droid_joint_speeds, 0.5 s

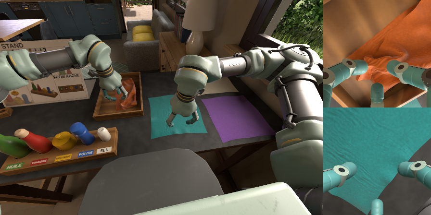R joints 97 38 -89 134 -125 110 61, 381 -137 69, 13 0 -99, -99 1 -13, 61, tips 0 -38 147, 33 19 147, -34 19 147. L joints 99 29 -96 94 -121 99 35, 564 122 74, 18 -3 -98, 98 0 18, 30, tips 0 23 147, 20 -11 147, -20 -11 147. Torso joints 237. Base. Head -10 48. Camera 103 -14 471, 65 -12 -75, -17 -98 0

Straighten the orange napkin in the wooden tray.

[0.00, 0.00, 0.00, 0.00, 0.00, 0.00, 0.00, 0.57, 0.000, 0.000, 0.000, 0.000, 0.000, 0.000, 0.000, 0.000, 0.000, 0.12, -0.11, 0.03, -0.27, 0.09, 0.05, -0.18, 0.79, 0.000, 0.000, 0.000, 0.000, 0.000, 0.000, 0.000, 0.000, 0.000, 0.000, 0.000, 0.000, 0.000, 0.00, 0.00]
